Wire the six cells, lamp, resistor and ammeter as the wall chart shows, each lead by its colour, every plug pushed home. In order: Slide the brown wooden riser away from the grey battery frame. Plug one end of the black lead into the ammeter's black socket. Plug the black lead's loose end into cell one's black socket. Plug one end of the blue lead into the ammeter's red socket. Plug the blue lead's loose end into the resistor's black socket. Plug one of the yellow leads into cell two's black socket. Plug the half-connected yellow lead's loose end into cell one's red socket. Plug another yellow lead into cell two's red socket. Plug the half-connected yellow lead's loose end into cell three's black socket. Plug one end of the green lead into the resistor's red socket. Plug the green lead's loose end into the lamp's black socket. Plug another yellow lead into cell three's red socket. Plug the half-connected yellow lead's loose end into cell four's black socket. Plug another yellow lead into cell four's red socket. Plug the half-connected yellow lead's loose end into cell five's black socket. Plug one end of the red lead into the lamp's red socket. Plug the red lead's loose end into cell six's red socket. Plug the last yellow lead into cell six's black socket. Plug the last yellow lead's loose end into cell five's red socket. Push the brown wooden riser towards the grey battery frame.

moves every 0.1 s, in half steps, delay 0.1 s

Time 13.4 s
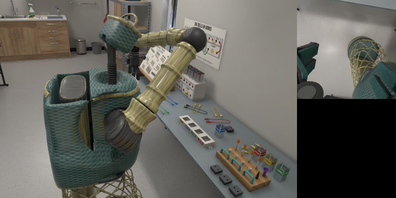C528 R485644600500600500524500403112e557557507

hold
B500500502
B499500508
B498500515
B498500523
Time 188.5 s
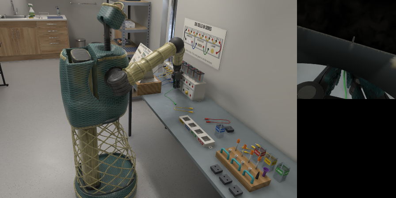C528 R582726756508600505538501408012e558601656

hold
hold
hold
R500498500499502501516
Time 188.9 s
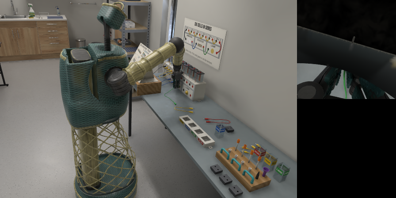C528 R582726756508600504538501408012e558601656

hold
hold
hold
R500494500
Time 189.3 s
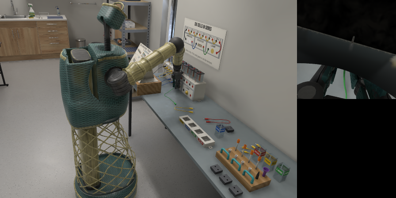C528 R582726756508600504538500407028e558601656

R494478497
R491462495500502500504
R488454492500506500500
R490458491499510501500
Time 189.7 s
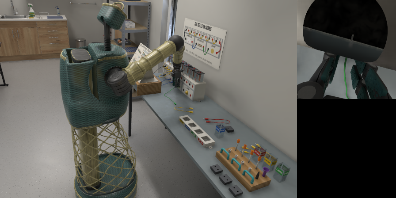C528 R581721755508600504536500407032e557597655

R494470486499516501500e495472487
R495482476499522501500e495474487
R495488461500532500500e491464483
R493492445500540500500
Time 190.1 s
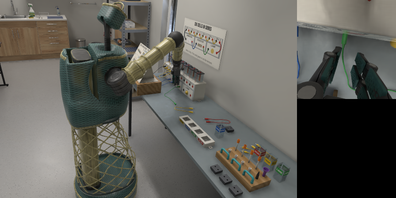C528 R580715751508600502522500403032e555590653

R491494432499546501500
R491496427499550501500
R491498427499550501500
R489498425499550501500e479454481
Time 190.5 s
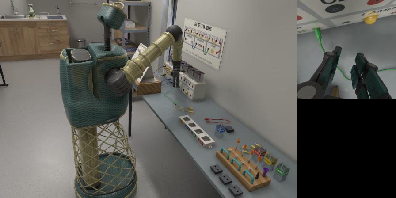C528 R578714736508600499486500401032e551579648

R491498424499550501500e479456481
R491500424499548501500e478458483
R492500425497548500500e477462484
R492500425497550500500
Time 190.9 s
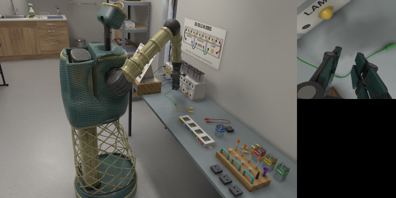C528 R576714719507600497450500413032e546569644

R489500425499550501500
R491502427500548500500
R491504427500548500500
R490508431499546501500e487480488
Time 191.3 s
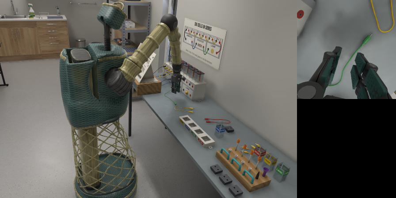C528 R574714702505600495421501438032e540561641

R493512442499538501500e494488492
R496518453499530501500e497496500
R496522472497518500500e499504507
R498522487499508499500e503510511
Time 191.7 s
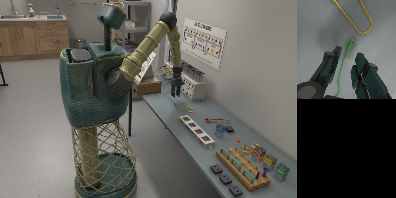C528 R573717690503600494408500462032e538558639

R498514496e503508508
Re500504503
hold
hold
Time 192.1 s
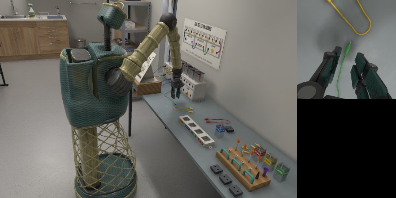C528 R573720689503600493407500464032e538559641

hold
hold
R496524507499506501500
R494546513500510503500
R496552513500508500500
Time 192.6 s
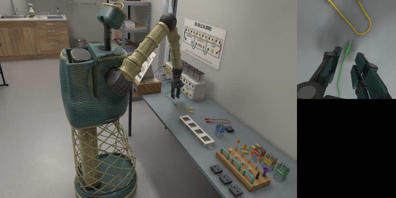C528 R573722690503600493406500465032e538561642

R499546507500506500500
R497540503
R499534501
R501520501
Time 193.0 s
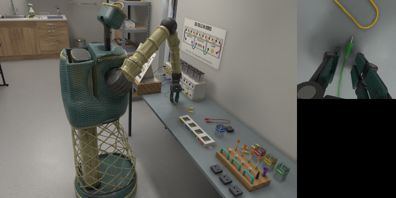C528 R572732692501600493405499470032e541568649

hold
R497506500500500500467
hold
hold
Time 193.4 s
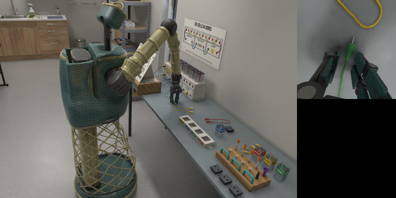C528 R572734692502600494405500470030e541569650

hold
hold
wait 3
R497480500
R496454502499496501500e490470478
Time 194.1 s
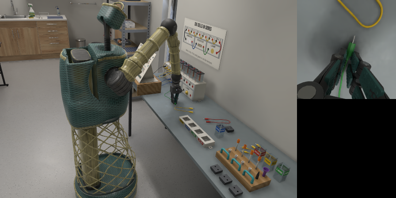C528 R572734692502600494405500470012e541569650

R499440504500490500500e490460469
R500442506500484500500e491464468
R503458511500476500500e499478475
R502476518499468501500e508492483
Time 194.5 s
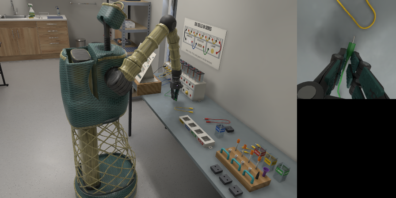C528 R572723693503600494407500463012e538562644

R506486529499456499500e515504489
R508492542500446500500e521514492
R509494549500442500500e524520495
R511496553501440499500e527522495
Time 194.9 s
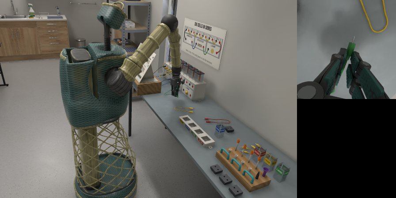C528 R573719699504600494424499435012e541562641

R511498553501440499500e530526497
R510500555501440499500e532530497
R510500555501440499500
R510500555501440499500
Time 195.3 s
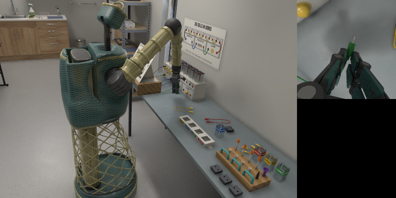C528 R575719711507600496461499408012e548568641

R511502556501440499500
R512504555501442499500
R511508548500450500500e535544497
R509510541500458500500
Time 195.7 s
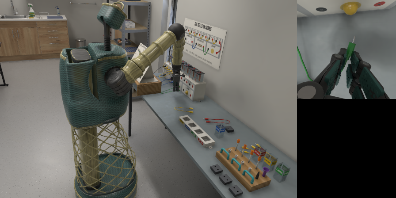C528 R578719724509600500506499400012e554576641

R510514534503464500500
R510516528503472500500
R509522519501482499500
R509526511501492499500
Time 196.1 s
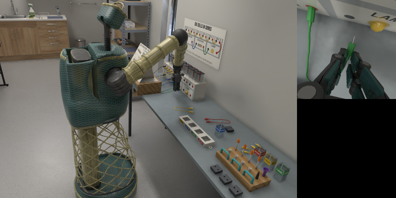C528 R580722732508600502534500406012e560585641

R506516505500498500500
R501504501
hold
hold
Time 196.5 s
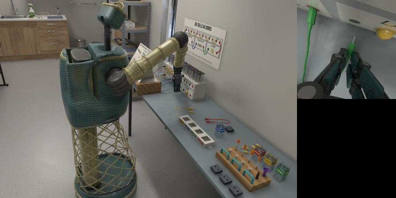C528 R581726733508600503538499407012e561588643

R506500508
R515500516501498499500
R516500518
R513500512e511516497
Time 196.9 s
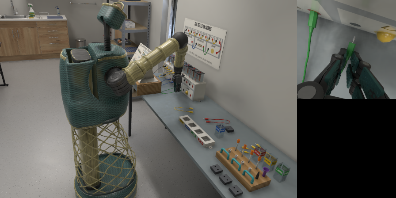C528 R583726735508600503538500407012e562589643

R512500508e511514497
R513500504e507510498
R513500504e503506500
R513500506e503508500
